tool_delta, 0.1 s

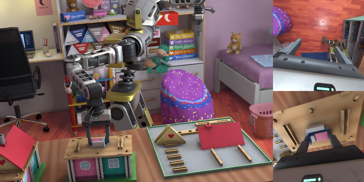R -190 655 1167, -1 100 0, -100 -1 -3, 62. L 383 457 2157, 0 100 0, -24 0 -97, 110. Base. Camera 1608, -2 36 93, 100 6 0

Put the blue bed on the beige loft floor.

R500500502500499500514 L500500500 B500500500
